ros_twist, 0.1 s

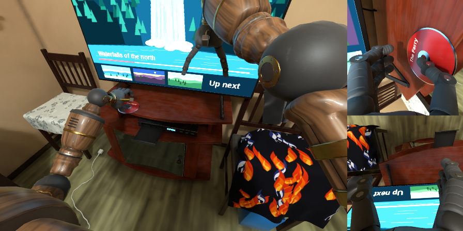R 672 43 941, -1 0 -100, 0 100 0, 126, tips 0 -75 145, 23 74 147, 0 74 147, -23 74 147. L 736 448 706, 82 3 -57, -57 -2 -82, 44, tips 0 32 145, 23 -30 146, 0 -30 146, -23 -30 146. Camera 148 22 1146, 75 20 -63, 26 -97 0

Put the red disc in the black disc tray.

right_twist: {linear: {x: 0.000, y: 0.000, z: 0.000}, angular: {x: 0.00, y: 0.00, z: 0.00}}
right_gripper: {position: 0.126}
right_thumb: {thumb_x: 0.000, thumb_y: 0.000, thumb_z: 0.000}
right_index: {index_x: 0.000, index_y: 0.000, index_z: 0.000}
right_middle: {middle_x: 0.000, middle_y: 0.000, middle_z: 0.000}
right_ring: {ring_x: 0.000, ring_y: 0.000, ring_z: 0.000}
left_twist: {linear: {x: -0.125, y: -0.002, z: 0.009}, angular: {x: 0.06, y: -0.48, z: -0.01}}
left_gripper: {position: 0.021}
left_thumb: {thumb_x: 0.000, thumb_y: -0.013, thumb_z: -0.004}
left_index: {index_x: 0.000, index_y: 0.019, index_z: 0.000}
left_middle: {middle_x: 0.000, middle_y: 0.019, middle_z: 0.000}
left_ring: {ring_x: 0.000, ring_y: 0.019, ring_z: 0.000}
